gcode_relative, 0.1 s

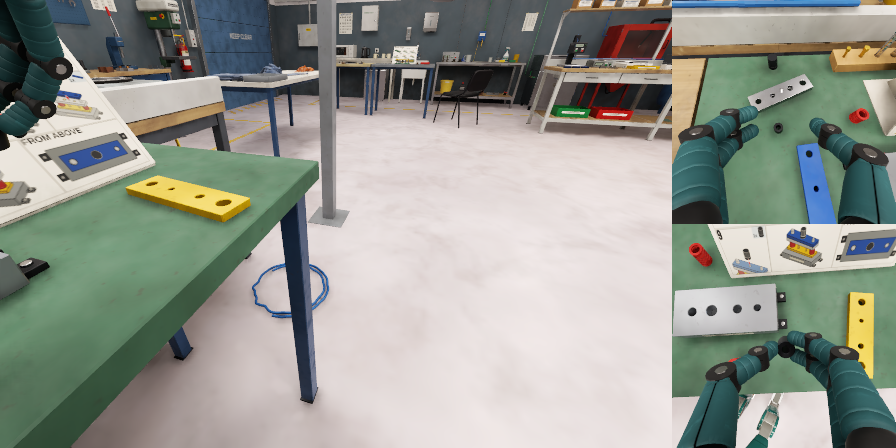R 493 -37 1008, 44 23 -87, 45 -89 -1, 9, tips 0 -14 146, 12 12 147, -12 14 147. L 470 437 1049, 66 25 -71, 35 -94 -1, 57, tips 0 37 145, 12 -36 146, -12 -36 146. Base. Head -46 32. Camera 170 -64 1042, 59 -61 -52, -72 -70 0

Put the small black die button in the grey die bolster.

T1 G91 G1 X0.0 Y0.0 Z0.0 A0.0 B0.0 C0.0 S0.0
T2 G91 G1 X0.0 Y0.0 Z0.0 A0.0 B0.0 C0.0 S57.1
M100 (base) 3.4 7.8 -0.9
